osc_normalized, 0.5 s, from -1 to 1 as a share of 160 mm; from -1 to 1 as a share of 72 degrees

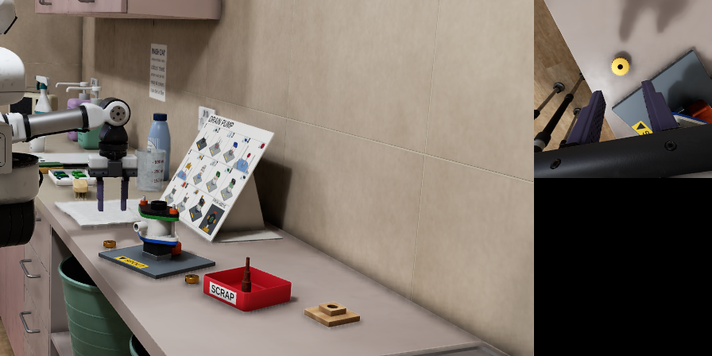R 578 358 1017, 0 0 -100, 98 -20 0, 43. Base. Camera -60 -1390 1434, 51 84 -18, 86 -51 6

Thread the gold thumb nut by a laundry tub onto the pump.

[-0.013, 0.033, -0.383, -0.002, -0.001, 0.008, 0.23, 0.000, 0.000, 0.000]
